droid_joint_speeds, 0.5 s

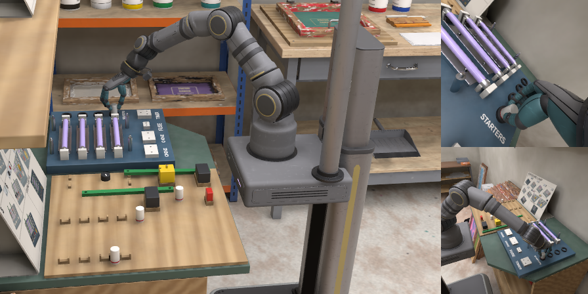R joints 49 39 7 83 38 39 -75, 505 -303 63, 0 0 -100, 100 9 0, 13, tips 13 27 104, 17 52 105, 3 53 105. Torso joints 524. Base. Camera 558 1709 969, -18 -87 -46, -98 17 5

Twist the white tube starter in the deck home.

[-1.38, 0.01, -1.36, 0.26, -0.39, -0.44, 2.19, 0.99, 0.001, 0.011, -0.006, 0.001, -0.007, -0.004, 0.001, -0.005, -0.002, 0.000, 0.000, 0.000, 0.000]
